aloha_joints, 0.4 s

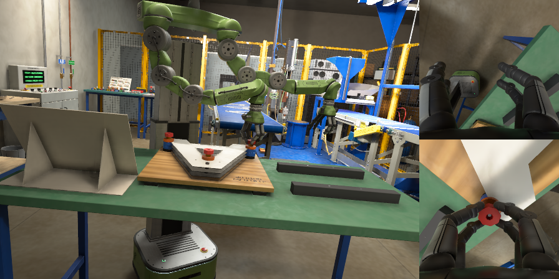R joints -55 13 38 55 129 136 -12, 367 209 119, 0 0 -100, -96 -26 0, 15, tips 19 -15 146, 18 16 146, -18 18 146, -18 -15 146. L joints 60 42 31 22 141 117 -100, 377 713 161, 1 0 -100, 100 0 1, 91, tips 19 23 146, 18 -84 143, -18 -84 142, -18 23 146. Torso joints 833. Base. Camera 1418 -636 402, -85 49 -21, 48 87 8
[1.052, 0.735, 0.549, 0.384, 2.461, 2.048, -1.740, 0.72, 0.019, 0.023, 0.146, 0.018, -0.084, 0.143, -0.018, -0.084, 0.142, -0.018, 0.023, 0.146, -0.957, 0.230, 0.669, 0.962, 2.250, 2.374, -0.202, 0.12, 0.019, -0.015, 0.146, 0.018, 0.016, 0.146, -0.018, 0.018, 0.146, -0.018, -0.015, 0.146, 0.833, 0.000, 0.000, 0.000]

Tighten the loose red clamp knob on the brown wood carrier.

[1.051, 0.737, 0.546, 0.384, 2.461, 2.047, -1.739, 0.72, 0.019, 0.023, 0.146, 0.018, -0.083, 0.143, -0.018, -0.084, 0.142, -0.018, 0.024, 0.146, -0.956, 0.234, 0.664, 0.962, 2.251, 2.371, -0.187, 0.12, 0.019, -0.016, 0.146, 0.018, 0.017, 0.146, -0.018, 0.019, 0.146, -0.018, -0.017, 0.146, 0.833, 0.000, 0.000, 0.000]
